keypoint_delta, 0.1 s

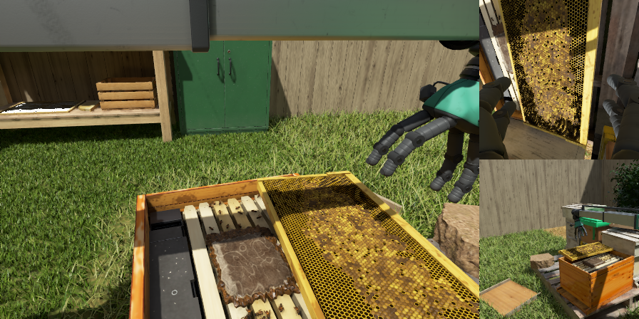R 274 201 387, -40 92 -5, 91 40 13, 121, tips 18 -68 147, 18 68 146, -18 68 146, -18 -68 146. Camera 785, 0 41 91, 100 0 0

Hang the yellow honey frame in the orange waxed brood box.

R500527500504501501496497499t500500500i500499500m500499500r500500500
